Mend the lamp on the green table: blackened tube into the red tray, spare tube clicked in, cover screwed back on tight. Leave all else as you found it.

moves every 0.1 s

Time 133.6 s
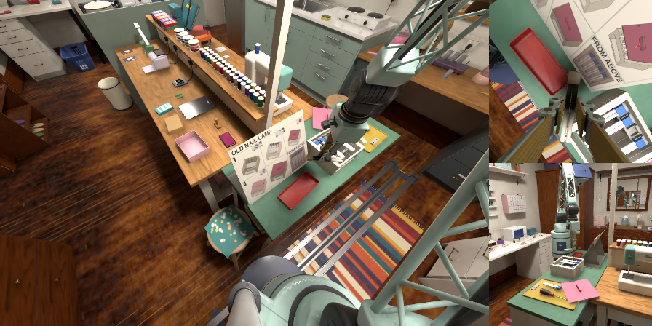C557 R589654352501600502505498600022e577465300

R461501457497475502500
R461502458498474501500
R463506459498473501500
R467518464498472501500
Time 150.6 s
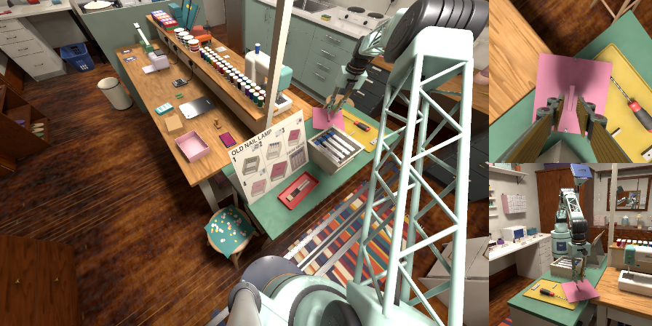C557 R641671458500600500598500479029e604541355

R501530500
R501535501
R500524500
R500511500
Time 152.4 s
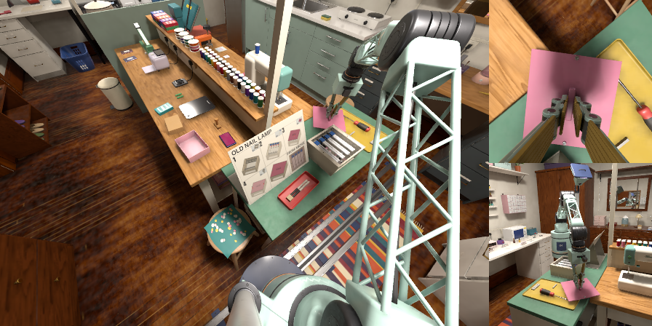C557 R641680458500600500598500479013e605546357

R500451500
R500442500500501500500
R499445497499503500500
R496458484499508501500
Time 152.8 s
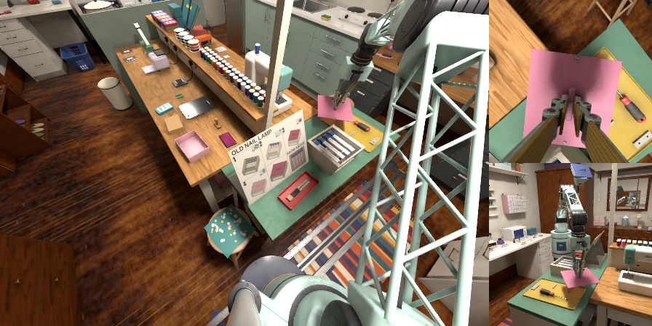C557 R641658457501600501597500476013e604534353

R492471469499514501500
R489484457500516500500
R487492451499515500500
R487498448498514501500
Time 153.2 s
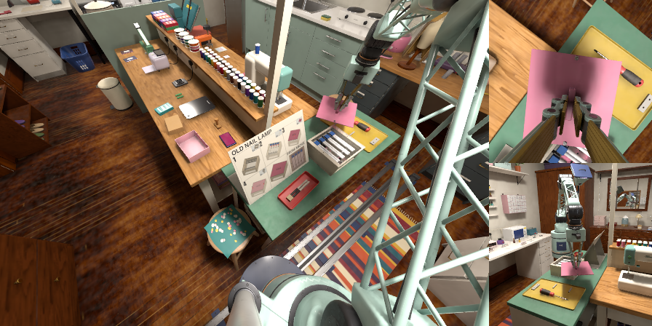C557 R636653439501600503589500455013e601513342

R487499448497514502500
R487499449497514502500
R487498449497514501500
R487498449497514501500
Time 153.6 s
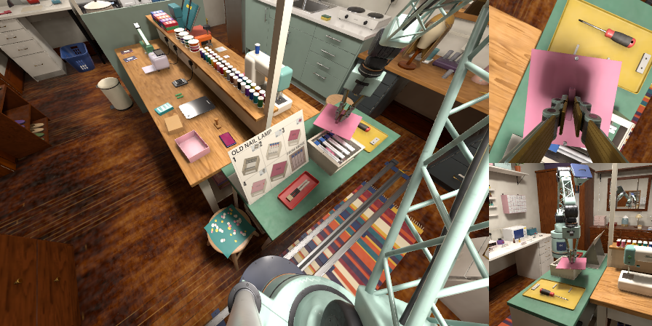C557 R631652417501600502578501437013e598497330

R487498449497514501500
R487500449497514501500
R487501450497514501500
R488505455498513501500
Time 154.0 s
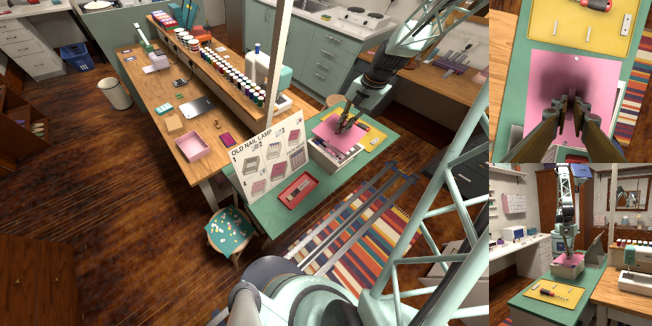C557 R625653396501600502563501423013e595485319

R490510463498510501500
R494515478497506501500
R498516491
R500513499
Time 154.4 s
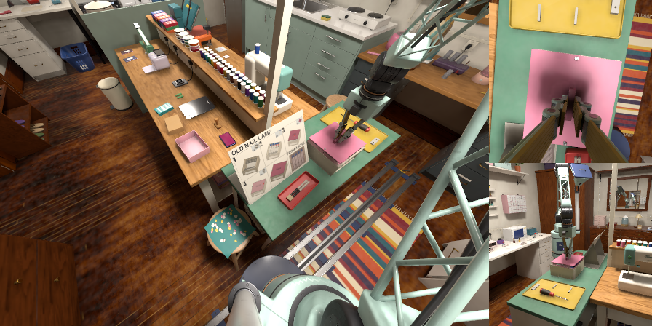C557 R623659388500600499557500418013e595483317

R500508501
R500504501
R500503500
R500501500501500500500
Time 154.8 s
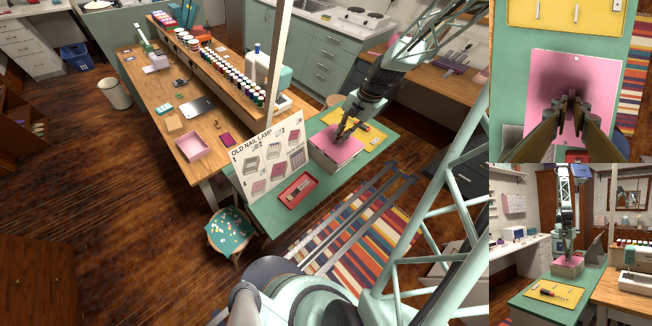C557 R623661388500600499557500418013e596485319

hold
hold
hold
R502500499
R503501498499501500500
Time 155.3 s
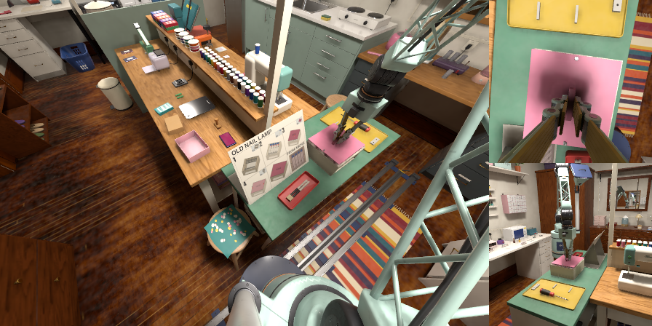C557 R623661388500600500557500418013e596485319

R503502498
R501502499
R500502500
hold
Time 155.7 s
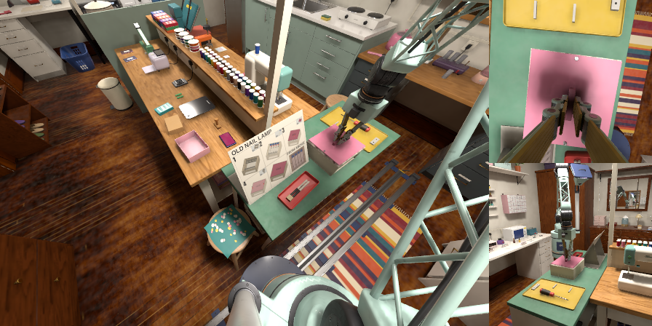C557 R624662388500600499557499418013e597486320

R500502500
R500502500
R500502500
hold
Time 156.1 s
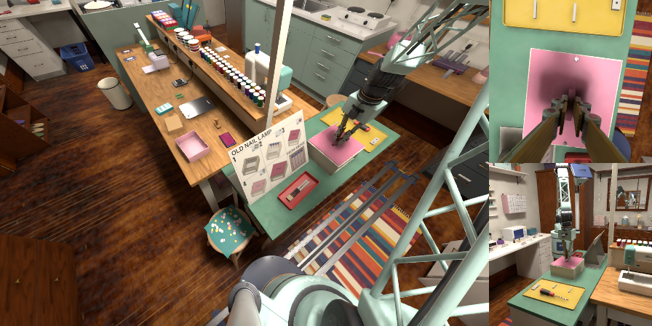C557 R624663388500600500557500418013e597486320

R500501500500499501500
R500502499
R500503499
R499503500
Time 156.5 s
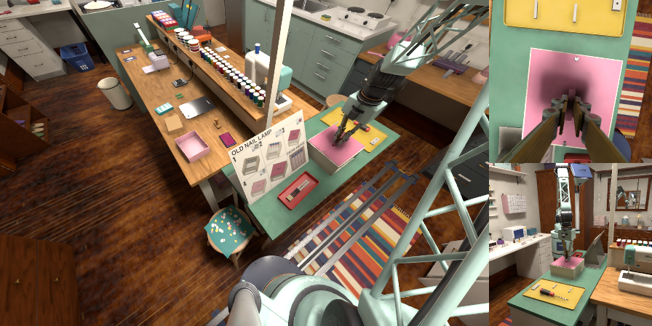C557 R624663388501600501557500418013e597486320

hold
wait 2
R499501499
R499500499
hold
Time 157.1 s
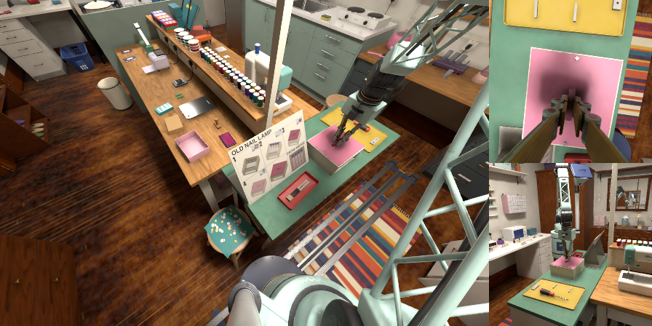C557 R624663387500600500557500418013e597486320

R500501500
R500502500
hold
hold
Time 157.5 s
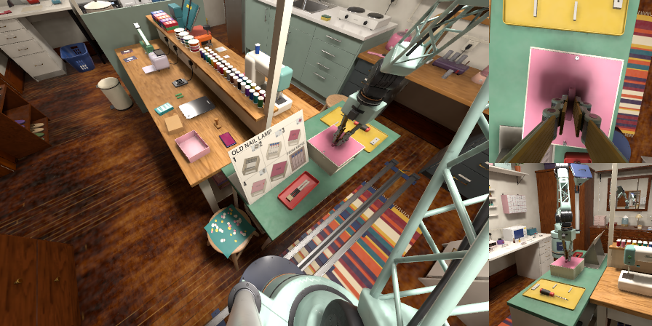C557 R624664387499600500557500418013e597486320

R500502500500500500513
hold
hold
hold
R500500500
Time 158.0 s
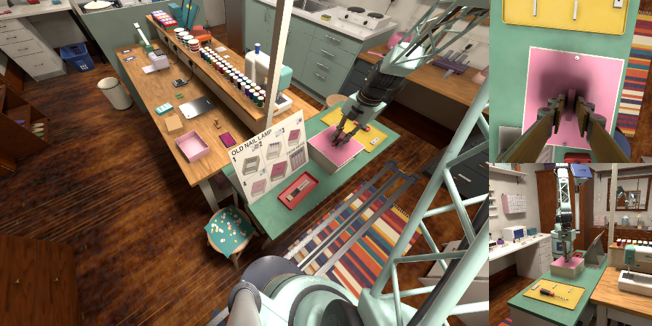C557 R624664387499600499557500418026e597487320

hold
hold
hold
R502484501501503501526
R505467504503508503500
